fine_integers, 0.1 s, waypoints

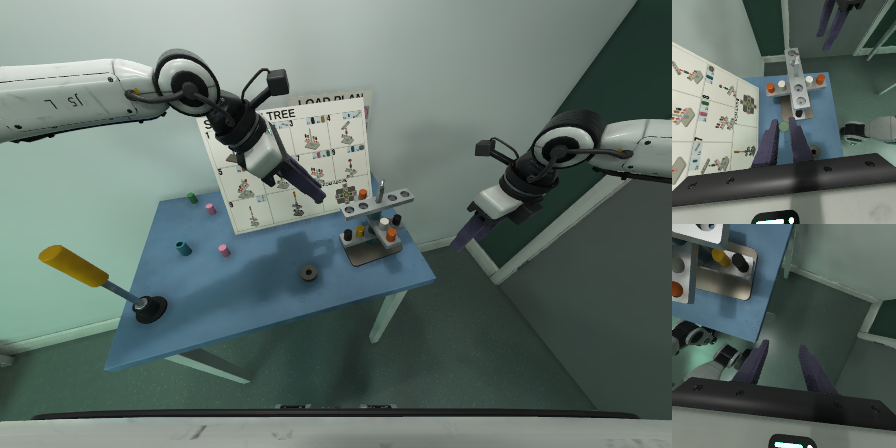R 450 -302 892, 8 3 -100, 44 -90 1, 56. L 499 41 996, 19 -52 -83, -93 -36 1, 19. Base. Head 0 50. Camera 147 0 1306, 65 0 -76, 0 -100 0
44982,-30196,89191,-30414,-7111,-1391,5565,49872,4068,99610,22416,-15431,6791,1874,0,0,0,-14,8697

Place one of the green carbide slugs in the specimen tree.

44991,-30203,89217,-30399,-7106,-1396,5565,49244,-4660,101161,23084,-14619,7093,1275,0,-1,0,-51,8657
